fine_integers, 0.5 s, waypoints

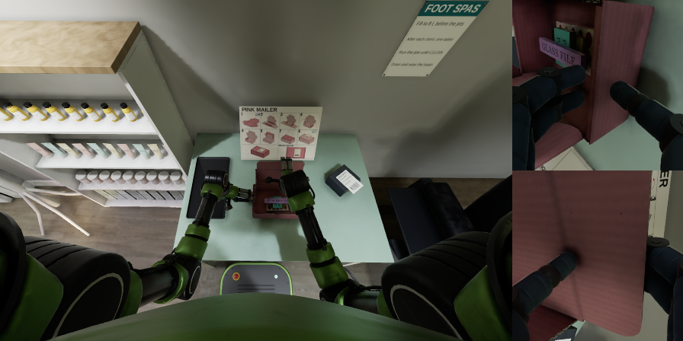R 536 -119 250, 88 -1 -47, 47 -1 88, 35, tips 0 -26 145, 12 26 147, -12 26 147. L 453 34 89, -1 -74 -67, 2 67 -74, 20, tips 0 19 145, 12 -18 147, -12 -18 147. Base. Head 0 60. Camera 99 0 976, 50 0 -87, 0 -100 0
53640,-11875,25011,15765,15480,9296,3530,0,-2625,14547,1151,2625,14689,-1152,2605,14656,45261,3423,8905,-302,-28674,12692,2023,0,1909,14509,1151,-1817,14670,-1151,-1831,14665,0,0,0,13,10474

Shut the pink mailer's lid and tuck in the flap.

52825,-11879,25125,15647,15355,9412,2894,0,-1780,14561,1152,2725,14689,-1151,2852,14644,45298,2875,6712,-299,-28678,12696,0,0,1224,14377,1152,-1111,14549,-1151,-1116,14543,67,44,0,15,10474
